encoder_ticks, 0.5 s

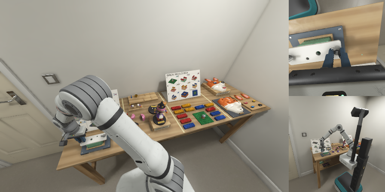R joints -45 35 101 0 44 56, 441 387 87, 0 0 -100, 18 98 0, 16. Torso joints 492. Base. Camera 3 118 715, 72 -29 -63, -37 -93 0
1531,2443,3199,2049,2552,2684,16,492,0,0,2048

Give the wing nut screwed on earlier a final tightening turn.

1531,2443,3198,2049,2552,2696,48,492,0,0,2048
